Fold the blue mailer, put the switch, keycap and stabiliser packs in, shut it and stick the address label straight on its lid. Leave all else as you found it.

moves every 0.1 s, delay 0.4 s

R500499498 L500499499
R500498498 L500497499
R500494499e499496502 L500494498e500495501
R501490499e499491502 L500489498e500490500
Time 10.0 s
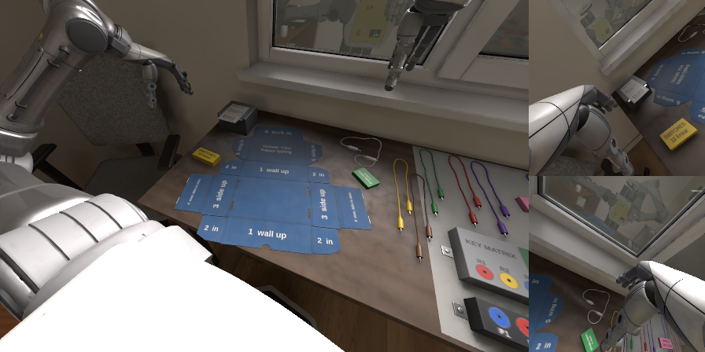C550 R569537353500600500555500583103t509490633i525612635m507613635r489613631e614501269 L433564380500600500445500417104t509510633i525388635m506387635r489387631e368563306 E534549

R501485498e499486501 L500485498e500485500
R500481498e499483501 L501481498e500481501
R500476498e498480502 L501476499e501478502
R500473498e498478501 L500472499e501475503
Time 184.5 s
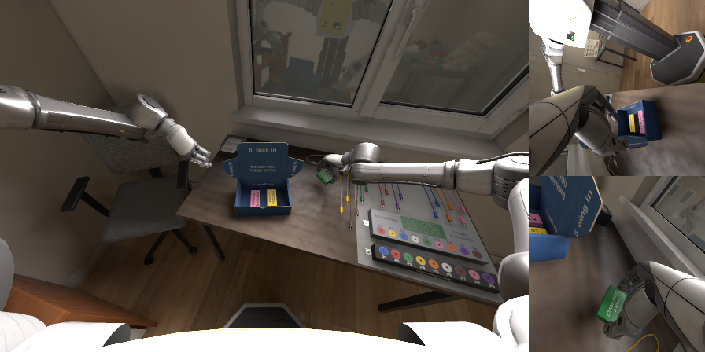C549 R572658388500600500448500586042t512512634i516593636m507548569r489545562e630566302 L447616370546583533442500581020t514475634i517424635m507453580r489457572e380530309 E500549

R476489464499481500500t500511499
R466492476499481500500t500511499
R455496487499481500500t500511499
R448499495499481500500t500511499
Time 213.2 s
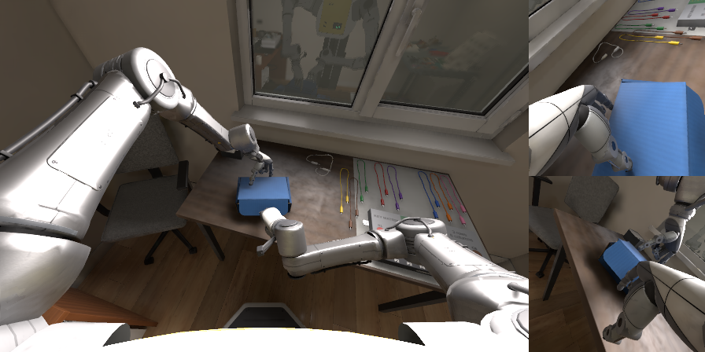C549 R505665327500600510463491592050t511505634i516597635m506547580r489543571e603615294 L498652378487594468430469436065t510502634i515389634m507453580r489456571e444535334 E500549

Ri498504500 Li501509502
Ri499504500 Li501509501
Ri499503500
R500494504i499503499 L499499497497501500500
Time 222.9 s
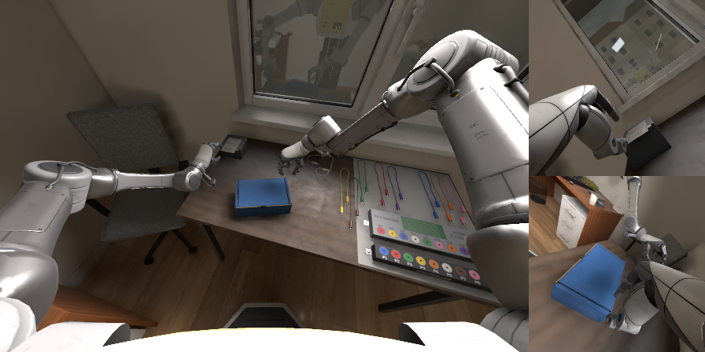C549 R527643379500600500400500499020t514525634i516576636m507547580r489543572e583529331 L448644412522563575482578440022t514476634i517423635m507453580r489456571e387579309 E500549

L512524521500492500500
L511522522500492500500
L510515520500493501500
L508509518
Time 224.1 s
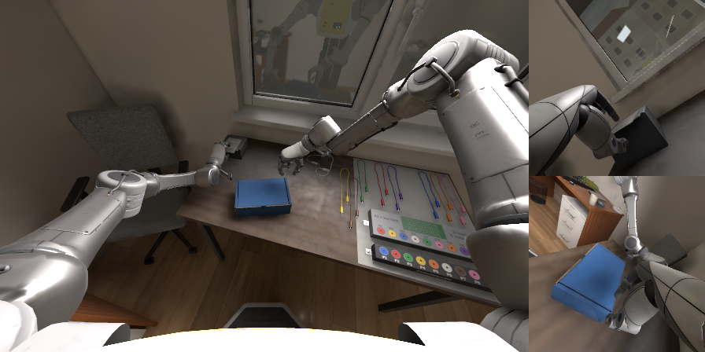C549 R527643379500600500400500499020t514525634i516576636m507547580r489543572e583529330 L454656430512562577490578439022t514476634i517423635m507453580r489456571e410594315 E500549

Lt501497500i500503500
Lt501495500i500504500
Li500504500
Lt501496500i500504500
Li499504500
Lt500497500i499504500
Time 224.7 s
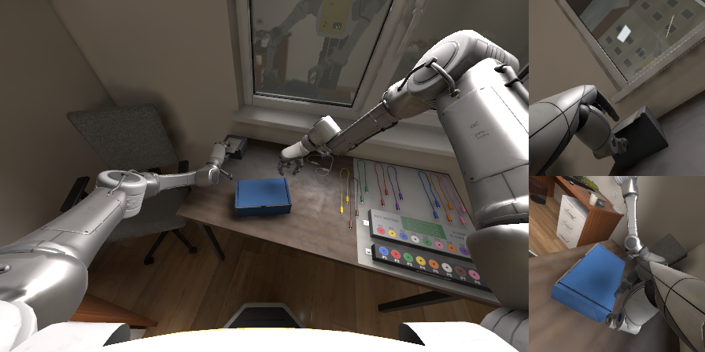C549 R527643379499600500400499499020t514525634i516576636m507547580r489543572e583529330 L454656430512562577490578438021t514475634i517423635m507453580r489456571e410594315 E500549

Lt500497500i500505500
Li501505500
Lt501497500i501505500
Lt500497500i500505500
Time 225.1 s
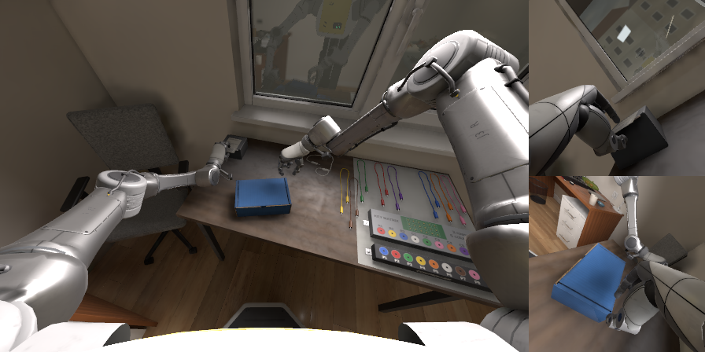C549 R527643379499600500400499499020t514525634i516576636m507547580r489543572e583529331 L454656430512562577490578438013t515470634i517428635m507453580r489456571e410594315 E500549

Lt500497500i500505500
Lt500497500i500505500
Lt501497500i501505500
Lt501497500i501505500
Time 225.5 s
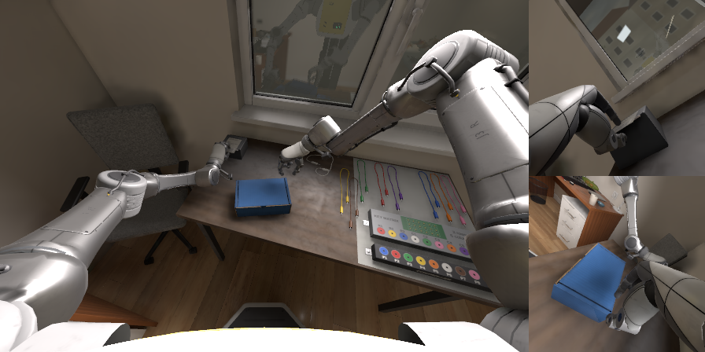C549 R527643379499600500400499499020t514525634i516576636m507547580r489543572e583529330 L454656430512562577490578438007t516467634i517434636m507453580r489456571e410594315 E500549

Lt500497501i500501500
R500499499 Lt501496500
Lt501495500
Lt501493499
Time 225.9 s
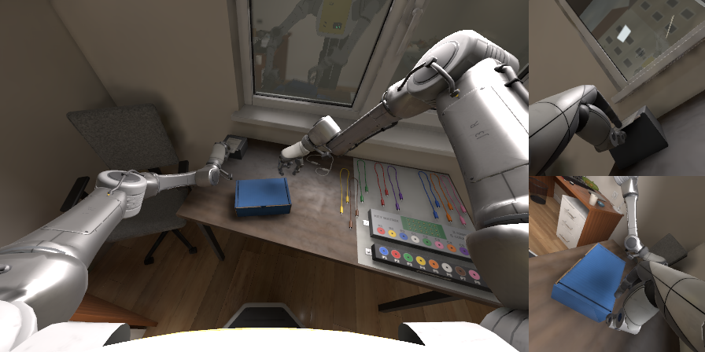C549 R527643379499600500400499499020t514525634i516576636m507547580r489543572e583529331 L454656430512562577490578438001t516463634i517439636m507453580r489456571e410594315 E500549

Lt500498499i500504499
Lt501490497i502512496m500500499r500500498
Lt502484494i504520492m500500496r500500497
Lt502479492i504522490r500500497
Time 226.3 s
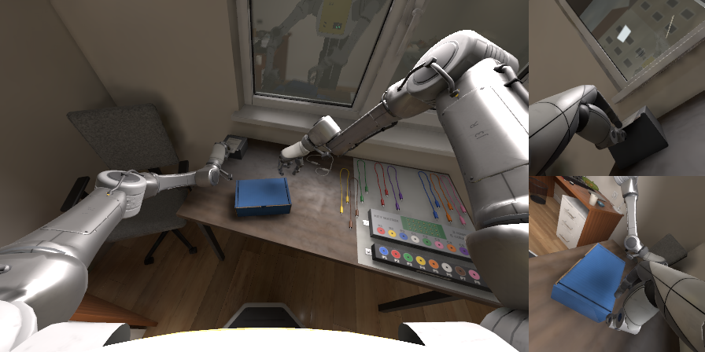C549 R527643379499600500400499499020t514525634i516576636m507547580r489543572e582529331 L454656430512562577490578439000t516462635i517440636m507453580r489456571e409594316 E500549

Lt501485495i502518493m500500497r500500497
Lt501488496m500500497r500500497
Lt501487495i503519492m500500497r500500497
Lt501485494i504520491m500500497r500500497
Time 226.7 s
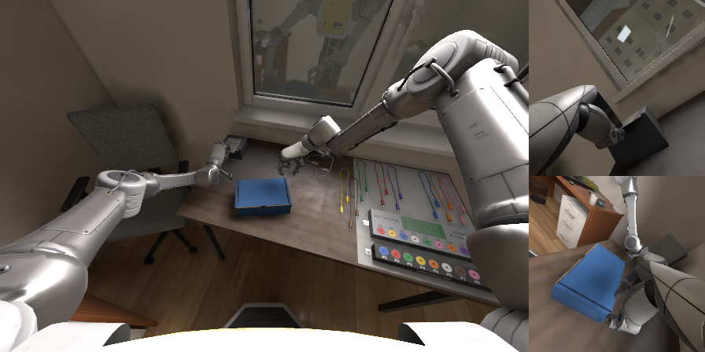C549 R527643379499600500400499499020t514525634i516576636m507547580r489543572e582529331 L454656430512562577490578439000t517460634i518441636m507453579r489456570e409594316 E500549

Lt501484494m500500497r500499497
L501498498t502483494i497521490m500500497r500499497
L501489498t502483493i503520491m500500497e496490504
L500480497t502483493m500499497r500499498e489485503
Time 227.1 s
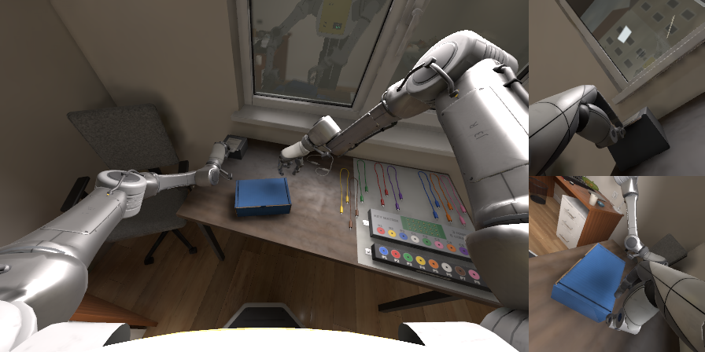C549 R527643379499600500400499499020t514525634i516576636m507547580r489543572e582529331 L454655430512562578490579439000t517457633i521442636m507453574r489456566e409594316 E500549

L499472494t502483493
L498468490t502484494r500499499
L497465488500500500500t502484494r500499499
L497463486t502484494
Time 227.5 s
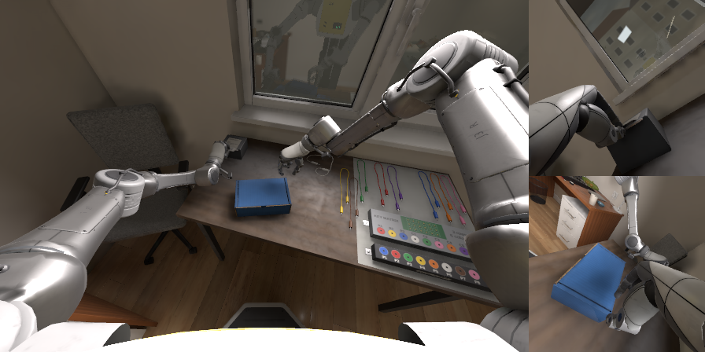C549 R527643379499600500400499499020t514525634i516576636m507547580r489543572e582529331 L454654430512562578490579439000t517456633i518444635m507453571r489455563e408592316 E500549

L496461484t502484493e475475495
L500464478500500500500t502484493e478477495
L508472471500498499500t502484493e483485494
L519482465500497499500t502484494e492497495
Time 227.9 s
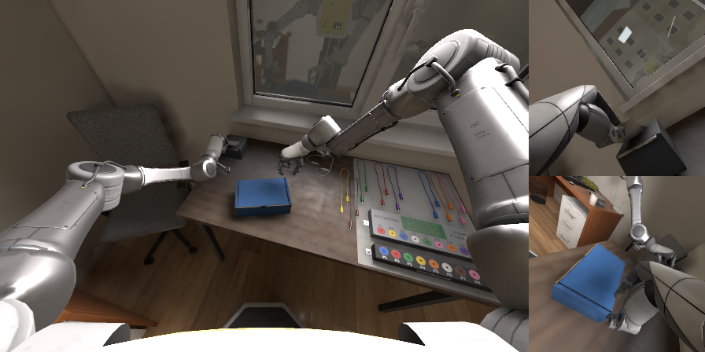C549 R527643379499600500400499499020t514525634i516576636m507547580r489543572e583529331 L453641427511563577490578438000t518456633i518445635m507452568r489454561e398585315 E500549

L529493461500496499500t502484494e503509499
L535499459500494498500t502484494e510516501
L538502458499494498500t502484494e515520503
L538501458499494499500t502484493e519521504
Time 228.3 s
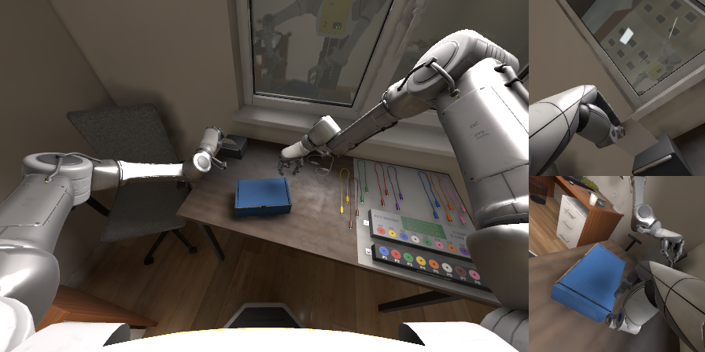C549 R527643379500600500400500499020t514525634i516576636m507547580r489543572e583529330 L453628420511563577491578438000t518456633i518445635m507452568r489454560e388575312 E500549

L537501458500494499500t502484493e523523505
L537501457500494498500t501484493e526525505
L537501457500494498500t501484494e529527504
L537500458500494499500t501484494e533528503
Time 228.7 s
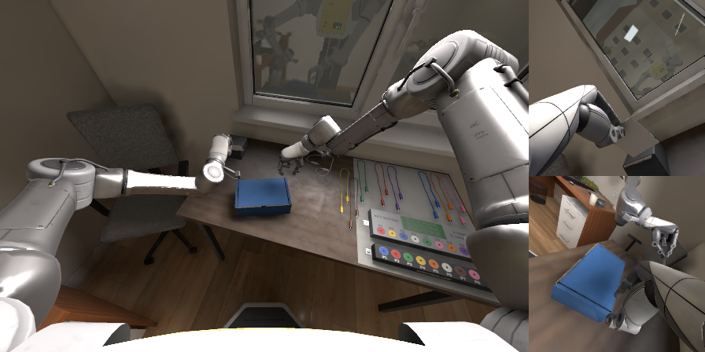C549 R527643379499600500400499499020t514525634i516576636m507547580r489543572e582529331 L466626402507564577498577436000t518456633i518445635m507452568r489454560e389580311 E500549

L538501458500494499500t501484494e537529502
L538501458500494498500t501484494e540529501
L537502458499494498500t501484493e542531497
L529501467499495499500t501484493e534528493
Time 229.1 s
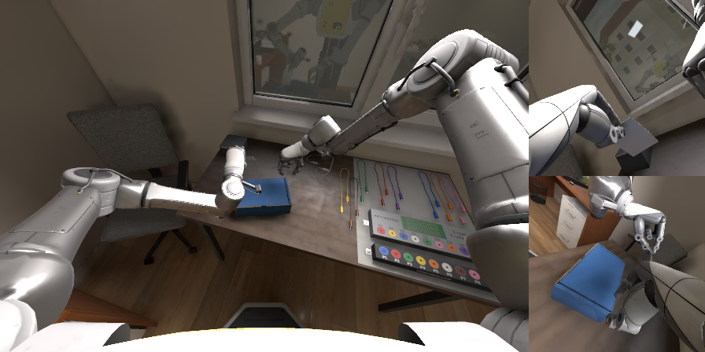C549 R527643379499600500400499499020t514525634i516576636m507547580r489543572e582529331 L481626384502564577505577436000t518456633i518445635m507452568r489454560e399589313 E500549

L515500483t501484493e518516494
Lt501484494
Lt501484494
Lt501484494
